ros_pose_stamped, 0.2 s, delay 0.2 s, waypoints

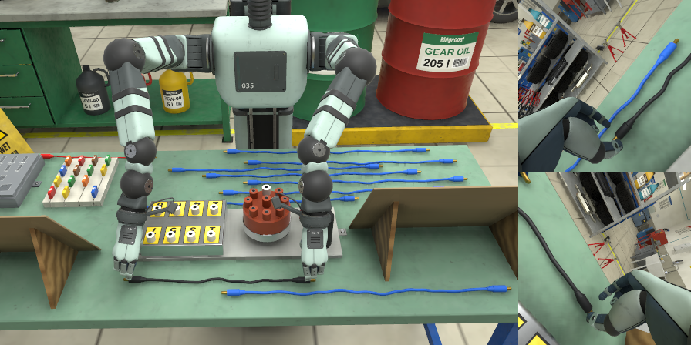R 640 -292 39, 0 -21 -98, 100 -1 0, 14, tips 12 21 104, 13 57 105, 5 37 62, -8 34 56. L 643 107 42, -15 0 -99, -99 1 15, 14, tips 12 -21 104, 13 -57 105, 5 -37 63, -9 -34 56. Base. Camera 1308 28 856, -78 -3 -63, -2 100 -2
right_pose: {position: {x: 0.6397, y: -0.2922, z: 0.0390}, orientation: {x: 0.705, y: 0.701, z: -0.075, w: 0.073}}
right_gripper: {position: 0.0135}
right_thumb: {thumb_x: 0.0124, thumb_y: 0.0209, thumb_z: 0.1042}
right_index: {index_x: 0.0126, index_y: 0.0572, index_z: 0.1049}
right_middle: {middle_x: 0.0054, middle_y: 0.0368, middle_z: 0.0625}
right_ring: {ring_x: -0.0083, ring_y: 0.0337, ring_z: 0.0556}
left_pose: {position: {x: 0.6428, y: 0.1065, z: 0.0422}, orientation: {x: 0.703, y: -0.707, z: -0.051, w: 0.053}}
left_gripper: {position: 0.0135}
left_thumb: {thumb_x: 0.0124, thumb_y: -0.0209, thumb_z: 0.1042}
left_index: {index_x: 0.0126, index_y: -0.0572, index_z: 0.1049}
left_middle: {middle_x: 0.0054, middle_y: -0.0368, middle_z: 0.0625}
left_ring: {ring_x: -0.0087, ring_y: -0.0339, ring_z: 0.0557}
base: {forward: 0.0000, left: 0.0000, turn_left: 0.000}

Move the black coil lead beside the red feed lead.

right_pose: {position: {x: 0.6415, y: -0.2856, z: 0.0157}, orientation: {x: 0.705, y: 0.701, z: -0.075, w: 0.072}}
right_gripper: {position: 0.0130}
right_thumb: {thumb_x: 0.0121, thumb_y: 0.0204, thumb_z: 0.1044}
right_index: {index_x: 0.0132, index_y: 0.0585, index_z: 0.1054}
right_middle: {middle_x: 0.0053, middle_y: 0.0368, middle_z: 0.0627}
right_ring: {ring_x: -0.0089, ring_y: 0.0337, ring_z: 0.0553}
left_pose: {position: {x: 0.6450, y: 0.0979, z: 0.0185}, orientation: {x: 0.703, y: -0.707, z: -0.051, w: 0.051}}
left_gripper: {position: 0.0130}
left_thumb: {thumb_x: 0.0121, thumb_y: -0.0204, thumb_z: 0.1044}
left_index: {index_x: 0.0132, index_y: -0.0585, index_z: 0.1054}
left_middle: {middle_x: 0.0053, middle_y: -0.0368, middle_z: 0.0626}
left_ring: {ring_x: -0.0087, ring_y: -0.0339, ring_z: 0.0560}
base: {forward: 0.0002, left: 0.0001, turn_left: 0.000}
